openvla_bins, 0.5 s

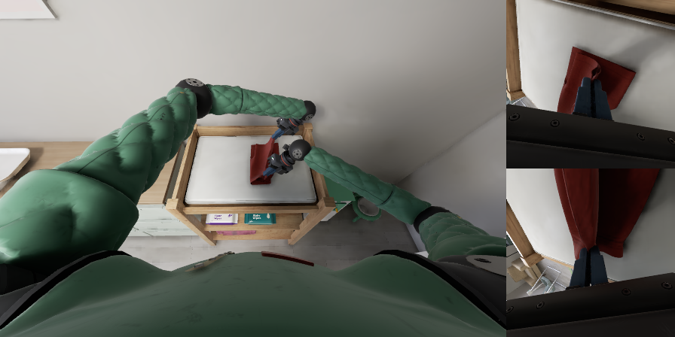R 65 24 819, -60 47 64, 80 30 53, 4. L 117 -172 913, -61 46 65, 79 30 53, 3. Base. Head 0 56. Camera 1658, 0 -55 -83

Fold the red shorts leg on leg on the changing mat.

127 129 128 128 128 128 0 127 128 129 128 128 128 14 128 128 128 128 128
